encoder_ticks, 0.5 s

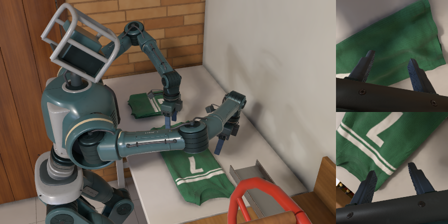R joints 100 23 -104 68 -68 94 -101, 520 -144 916, -24 0 -97, 56 81 -14, 58. L joints 116 24 -114 111 108 -71 40, 391 68 914, 0 1 -100, 62 79 1, 61. Torso joints 325. Base. Camera -5 -1207 1863, 24 80 -56, 96 -29 -1
3185,2313,861,2826,1272,3118,894,58,3362,2327,745,3310,3277,1242,2505,61,325,0,0,2048

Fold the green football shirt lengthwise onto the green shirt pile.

3162,2241,865,2780,1291,3116,733,58,3361,2223,749,3303,3288,1281,2790,61,325,0,0,2048
